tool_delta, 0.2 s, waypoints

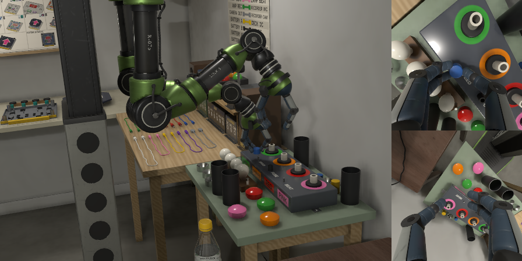R 205 415 1342, 0 100 0, -87 0 50, 40, tips 0 -29 146, 12 28 147, -12 28 147. L 186 609 1687, 10 97 22, 91 0 -42, 17, tips 0 19 145, 12 -16 146, -12 -16 147. Base. Camera 713, -2 30 95, 100 6 0

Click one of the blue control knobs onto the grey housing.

R500500500500500500501t500500500i500500500m500500500 L501502504500500500486t500493498i500506498m500507497 B500500500
